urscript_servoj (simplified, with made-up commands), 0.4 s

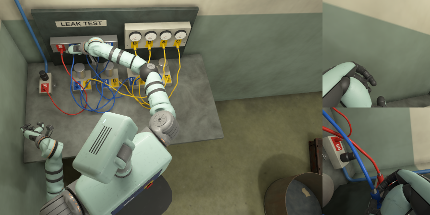R joints 65 44 -54 64 85 -39 -28, 696 -198 203, 52 -12 -85, 51 84 20, 0, tips 16 28 89, 16 49 91, 5 27 68. L joints 10 12 -24 136 6 -101 134, 450 157 223, 74 -44 -51, -51 -86 0, 14, tips 14 -21 90, 14 -59 91, 6 -36 63. Torso joints 339. Base. Camera -125 97 1340, 23 -37 -90, -65 -75 14
right: servoj([1.1414, 0.7730, -0.9396, 1.1107, 1.4910, -0.6885, -0.4959])
right: rq_move(255)
right: set_thumb([0.016, 0.028, 0.089])
right: set_index([0.016, 0.049, 0.091])
right: set_middle([0.005, 0.027, 0.068])
left: servoj([0.1774, 0.2019, -0.4134, 2.3660, 0.1038, -1.7674, 2.3460])
left: rq_move(210)
left: set_thumb([0.014, -0.021, 0.090])
left: set_index([0.014, -0.059, 0.091])
left: set_middle([0.006, -0.036, 0.063])
set_torso([0.339])
set_base([0.000, 0.000, 0.0000])

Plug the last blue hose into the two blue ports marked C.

right: servoj([1.1293, 0.8069, -0.9436, 1.1948, 1.4750, -0.7092, -0.4176])
right: rq_move(251)
right: set_thumb([0.016, 0.025, 0.089])
right: set_index([0.016, 0.050, 0.091])
right: set_middle([0.005, 0.029, 0.066])
left: servoj([0.1730, 0.2026, -0.4147, 2.3738, 0.1027, -1.7692, 2.3458])
left: rq_move(209)
left: set_thumb([0.013, -0.020, 0.091])
left: set_index([0.013, -0.059, 0.091])
left: set_middle([0.006, -0.037, 0.063])
set_base([0.000, 0.000, 0.0001])
